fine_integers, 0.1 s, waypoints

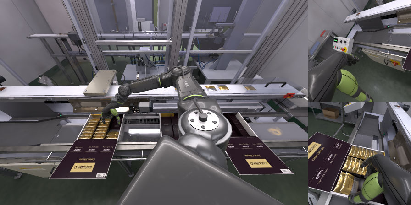R 475 -213 107, -26 37 -89, 89 46 -7, 52, tips 15 1 124, 15 92 126, 6 43 74, -10 40 66, -22 39 59. L 450 254 360, 0 0 -100, -100 0 0, 96, tips 15 12 123, 21 -106 124, 4 -106 125, -13 -107 122, -28 -104 102. Base. Head -56 45. Camera 68 -67 626, 40 -59 -71, -83 -56 0
47500,-21309,10712,-14203,-22948,-2550,5241,1509,56,12434,1464,9250,12579,638,4344,7407,-957,4002,6564,-2170,3915,5902,44970,25373,35956,22193,-22203,-7,9600,1508,1201,12308,2107,-10566,12423,401,-10619,12530,-1250,-10691,12154,-2810,-10438,10222,0,0,0,-9761,7854

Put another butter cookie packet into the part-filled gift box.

47543,-21255,10692,-13967,-22960,-2612,5312,1506,25,12426,1467,9243,12582,640,4361,7338,-960,3989,6560,-2070,3915,6002,44940,25361,35978,22196,-22210,3,9600,1508,1201,12308,2107,-10565,12424,401,-10618,12530,-1251,-10691,12154,-2810,-10437,10222,-58,-39,-1,-9731,7853
